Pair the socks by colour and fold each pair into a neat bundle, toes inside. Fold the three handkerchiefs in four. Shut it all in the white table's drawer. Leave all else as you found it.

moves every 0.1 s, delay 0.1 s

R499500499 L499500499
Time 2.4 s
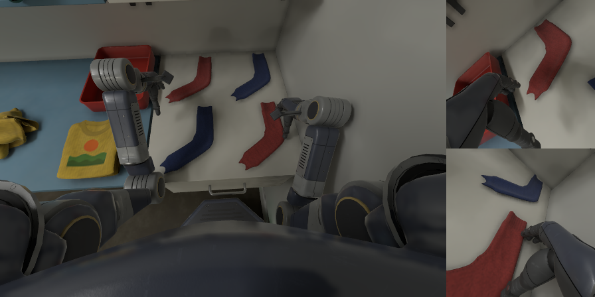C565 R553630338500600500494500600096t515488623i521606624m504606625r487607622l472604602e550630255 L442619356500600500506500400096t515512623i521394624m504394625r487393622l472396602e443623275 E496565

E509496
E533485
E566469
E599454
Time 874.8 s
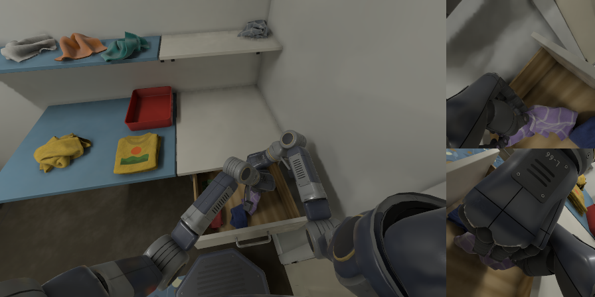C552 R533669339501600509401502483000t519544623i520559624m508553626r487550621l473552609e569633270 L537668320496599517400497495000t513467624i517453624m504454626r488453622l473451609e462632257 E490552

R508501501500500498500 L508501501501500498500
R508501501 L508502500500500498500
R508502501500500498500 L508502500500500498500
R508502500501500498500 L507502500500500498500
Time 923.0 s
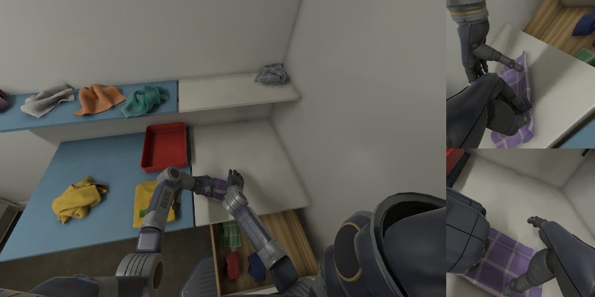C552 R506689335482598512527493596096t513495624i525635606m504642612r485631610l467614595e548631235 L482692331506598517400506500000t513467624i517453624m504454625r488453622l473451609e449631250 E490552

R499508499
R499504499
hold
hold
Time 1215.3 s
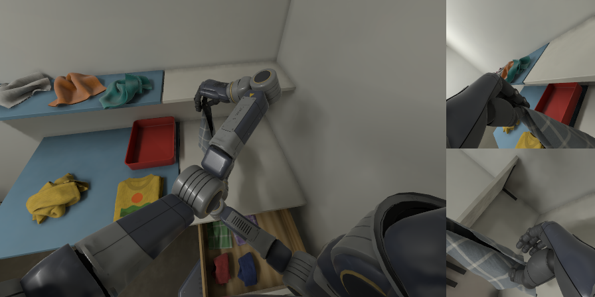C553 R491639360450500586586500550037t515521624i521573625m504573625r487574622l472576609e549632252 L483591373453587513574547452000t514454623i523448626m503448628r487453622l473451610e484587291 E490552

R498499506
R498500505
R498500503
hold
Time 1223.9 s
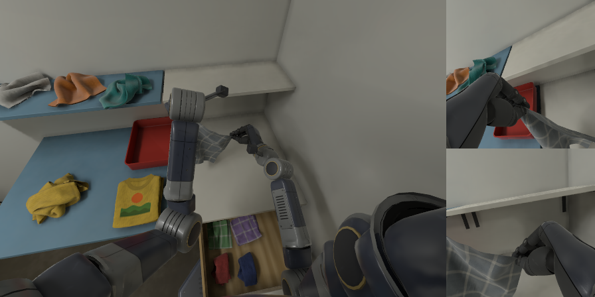C553 R509623367429554545527462588000t511545623i521549625m502553627r487547621l472549609e546631246 L469598365500597525547523415000t513453623i523449626m503447629r487453622l473451610e470613278 E490552

hold
hold
hold
hold
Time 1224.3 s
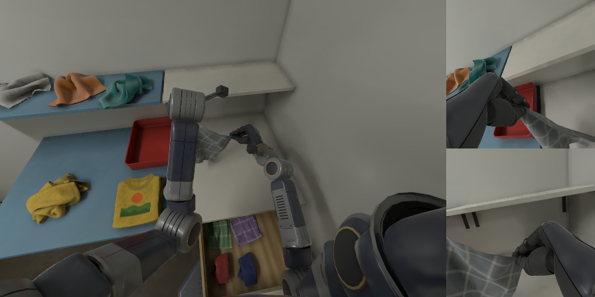C553 R509623367429554545527462588000t511545623i521549625m502553627r487547621l472549609e546631246 L469598365500597525547523415000t513453623i523449626m503447629r487453622l473451610e470613278 E490552

hold
hold
hold
hold
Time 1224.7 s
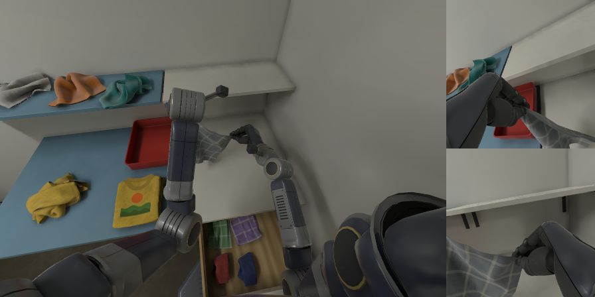C553 R509623367429554545527462588000t511545623i521549625m502553627r487547621l472549609e546631246 L469598365500597525547523415000t513453623i523449626m503447629r487453622l473451610e470613278 E490552

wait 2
R499496499499498496500 L496502497500503498500
R500492500498496492500 L494504496500506497500
R501491500498496490500 L493505496500506496500
R501491500498496489500 L493505496500506496500
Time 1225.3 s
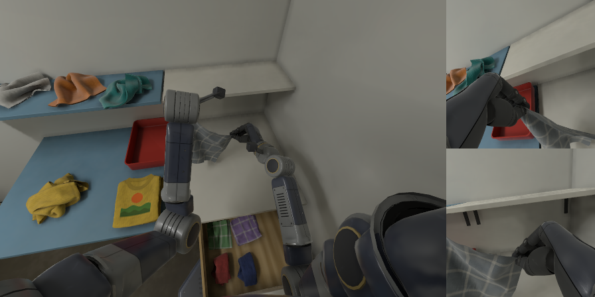C553 R509622367431559542522462590000t511545623i521549625m502553627r487547621l472549609e547632249 L468599365503597525544521413000t513453623i523449626m503447629r487453622l473451610e468614277 E490552

R500491500497496489500 L493506496500506496500
R499491500497496490500 L493505496500506496500
R498492500497496490500 L494505496500505496500
R498492500497496490500 L494505496500505496500
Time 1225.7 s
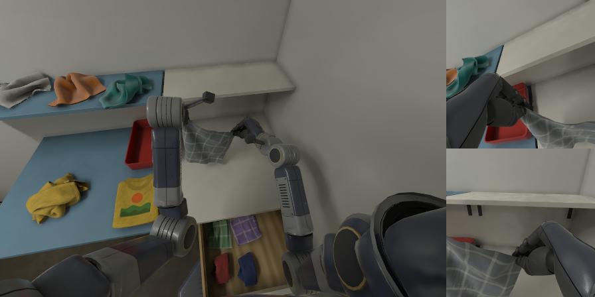C553 R510619367439571536511463592000t511545623i521549625m502553627r487547621l472549609e549632257 L466602363511596524537519409000t513453623i523449626m503447629r487453622l473451610e466616276 E490552

R498492500497497491500 L494506496500506497500
R498493500497497491500 L494506496500505497500
R497493500496497491500 L494506496500505496500
R497493500496497492500 L495505497500505496500
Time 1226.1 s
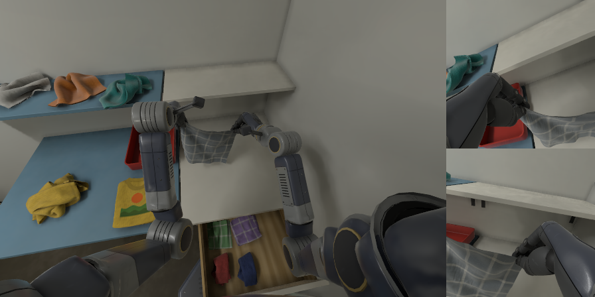C553 R510616367447580530502466594000t510546623i521549625m502553627r487547621l472549609e551631266 L464604362517596523531517406000t513453623i523449626m503447629r487453622l473451610e463618274 E490552

R497493500496497492500 L494505497500505497500
R497493500496497492500e508492526 L494505496500505497500
R496493499496498492500 L495505496500504497500
R496494499496498492500 L496505497501504497500
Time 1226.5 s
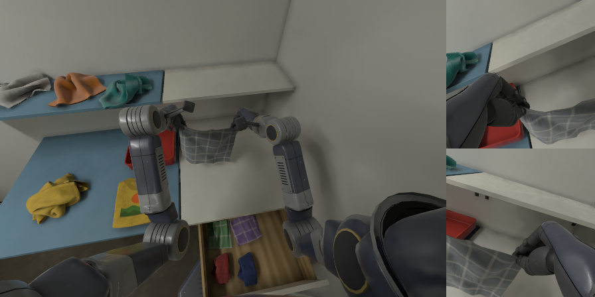C553 R509613368458588521493473596000t510546623i521549625m502553627r487547621l472549609e554628277 L462606361524595521524515404000t513453623i523449626m503447629r487453622l473451610e461620273 E490552

R495495499496497492500 L495505497501504497500
R496495500496498492500 L495505497500504497500
R496495500496498492500 L496505497500504498500
R496496500496498493500 L496505497500504498500
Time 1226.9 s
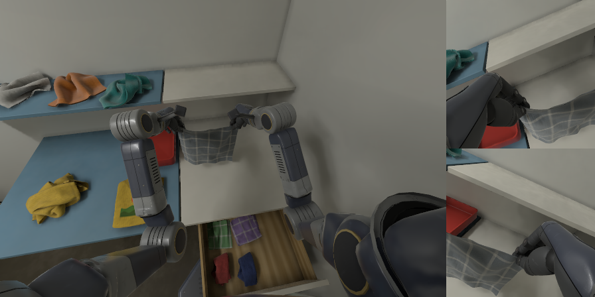C553 R508612368467593515487480597000t510546623i521549625m502553627r487547621l472549609e555624286 L461608361529594520519515403000t513453623i523450626m503447629r487453622l473451610e459621272 E490552

R497497499497499496500
hold
hold
hold
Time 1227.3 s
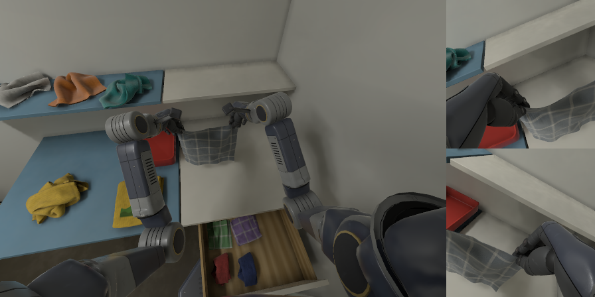C553 R508610368474596509484486598000t510546623i521549625m502553627r487547621l472549609e555621291 L460610360532593519516514402000t513453623i523450626m503447629r487453622l473451610e459621271 E490552

hold
hold
hold
hold
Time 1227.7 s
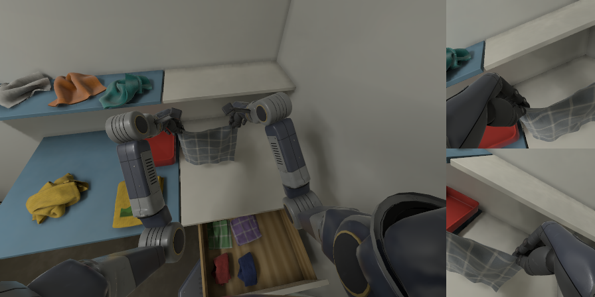C553 R508610368474596509484486598000t510546623i521549625m502553627r487547621l472549609e555621291 L460610360532593519516514402000t513453623i523450626m503447629r487453622l473451610e459621271 E490552

hold
hold
hold
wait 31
R499501501 L498504500
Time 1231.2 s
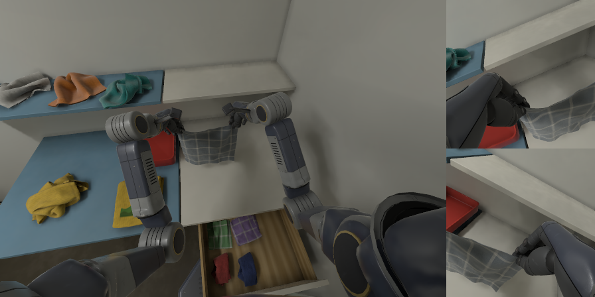C553 R508610368474596509484486598000t510546623i521549625m502553627r487547621l472549609e555621291 L460610360532593519516514402000t513453623i523450626m503447629r487453622l473451610e459621271 E490552

R499502503 L498507502
R499504503501500500500 L498509504
R498506503 L497511504
R499508503 L497513502501500500500
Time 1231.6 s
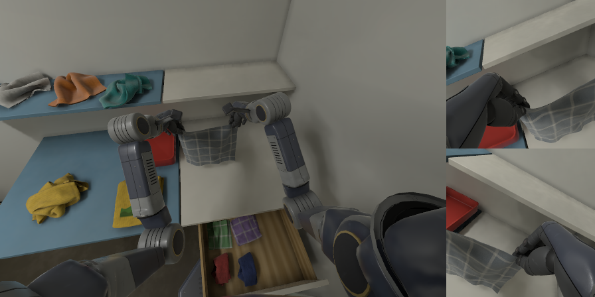C553 R508611369474596510484486598000t510546623i521549625m502553627r487547621l472549609e555621291 L460612362532593518516514402000t513453623i523450626m503447629r487453622l473451610e458622270 E490552

R499509502501500500500 L498514501
R499509500 L499514500501500500500
R499510498501500500500 L499514499
R500512496501500500500 L499515496501500500500
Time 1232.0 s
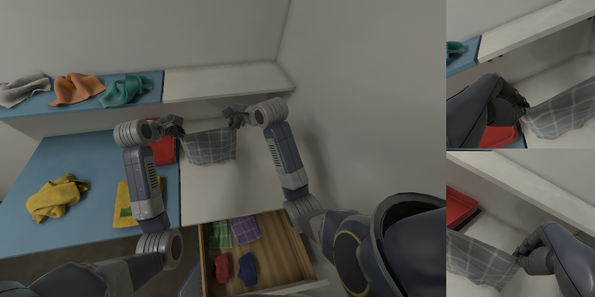C553 R507615371474596511484485598000t510546623i521549625m502553627r487547621l472549609e555622289 L459619363531593519516515402000t513453623i523450626m503447629r487453622l473451610e457624267 E490552

R500513494502500500500 L500514494502500500500
R501511492 L501511491502500500500
R501508489502500500500 L501508489502500500500
R501506486 L501506486
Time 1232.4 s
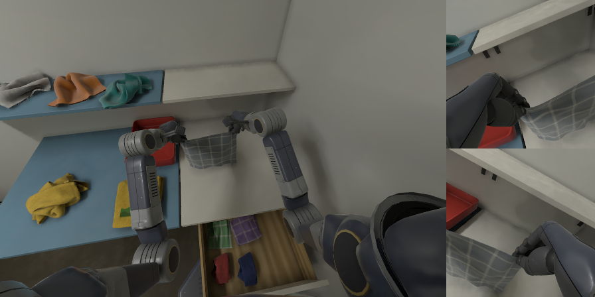C553 R508621369474596513484483597000t510546623i521549625m502553627r487547621l472549609e554625283 L459625361531593521515517403000t513453623i523450626m503447629r487453622l473451610e455627261 E490552

R501504484501500500500 L501504484501500500500
R502503483501500500500 L502503483501500500500
R502503483501500500500 L502503484501500500500
R502503484501500500500 L502503484501500500500
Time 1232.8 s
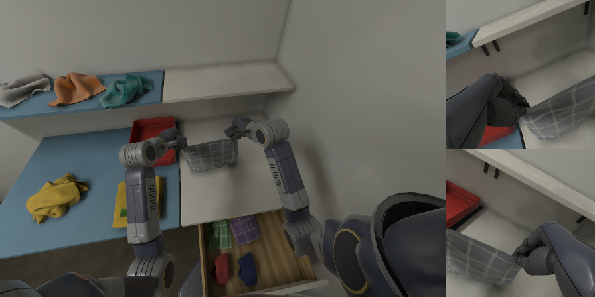C553 R509623364474595514484481597000t510546623i521549625m502553627r487547621l472549609e553628275 L460627356531592523516519403000t513453623i523450626m503447629r487453622l473451610e453629253 E490552

R502503484501500500500 L502503484501500500500
R501504485 L501504485501500500500
R501505486 L501506486
R501506486 L501507486
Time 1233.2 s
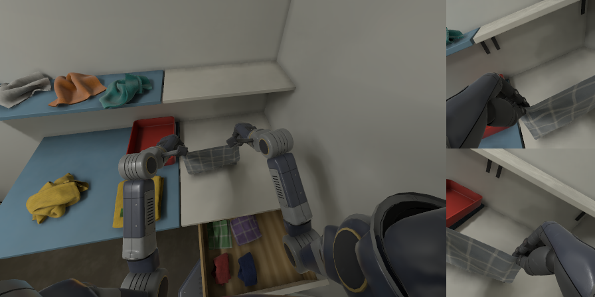C553 R510624357473595516484480597000t510546623i521549625m502553627r487547621l472549609e552630267 L461628349531592524516520403000t513453623i523450626m503447629r487453622l473451610e450631246 E490552

R501508487 L501508487
R501509488 L501509488
R501509490 L501509490
R500507492 L500508492
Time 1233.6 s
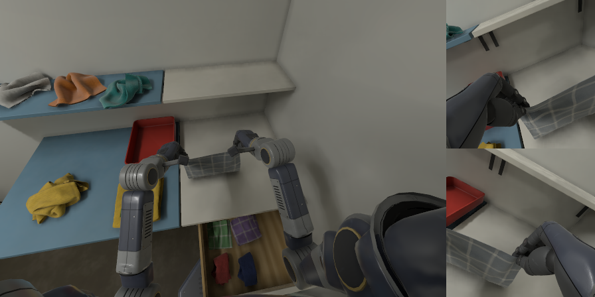C553 R511628351473595516484480597000t510546623i521549625m502553627r487547621l472549609e550632259 L462632343531592524516520403000t513453623i523450626m503447629r487453622l473451610e447632238 E490552

R500506494 L500506494
R500504496 L500504496
hold
hold
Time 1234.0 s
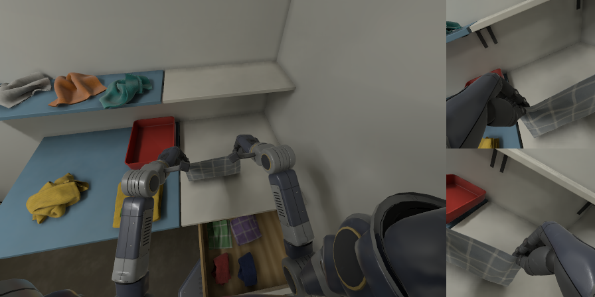C553 R511631349473595516484480597000t510546623i521549625m502553627r487547621l472549609e549632254 L463634341531592524516520403000t513453623i523450626m503447629r487453622l473451610e444632235 E490552

hold
hold
hold
L499500498
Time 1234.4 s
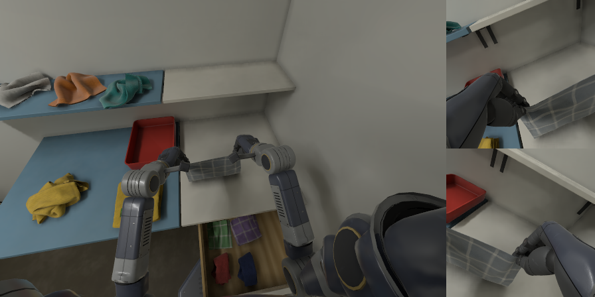C553 R511631349473595516484480597000t510546623i521549625m502553627r487547621l472549609e549632254 L463635341531592524516520403000t513453623i523450626m503447629r487453622l473451610e444632235 E490552

R499502497 L499503496
R499506495 L500506494
R500509492499500500500 L500509492499500500500
R501510490498500499500 L500511491498500499500
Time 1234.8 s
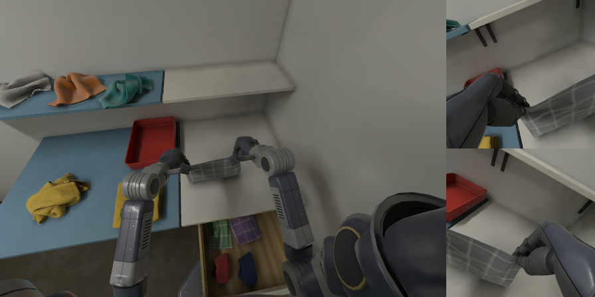C553 R511633348473595515484480597000t510546623i521549625m502553627r487547621l472549609e549632252 L463636340530592524516520403000t513453623i523450626m503447629r487453622l473451610e443632233 E490552

R501512490498500499500 L501512490497500499500
R501514490498500500500 L501514489
R501514489497500500500 L501514489498500500500
R501514489497500499500 L500514489497500499500
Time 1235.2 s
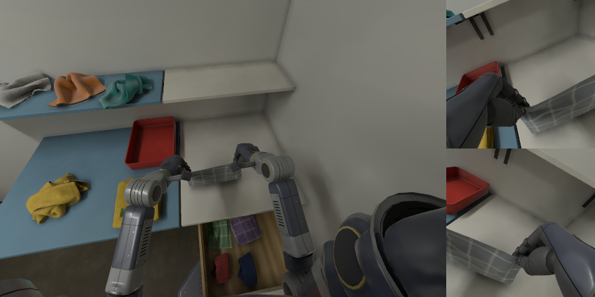C553 R512638343474596512484484597000t510546623i521549625m502553627r487547621l472549609e547631246 L463642336531593521516516403000t513453623i523450626m503447629r487453622l473451610e441631228 E490552

R501514489496500499500 L501515489496501499500
R501515489495500499500 L501515489495500499500
R501515489495500499500 L501515489494500499500
R501514489494500499500 L501515489494500499500
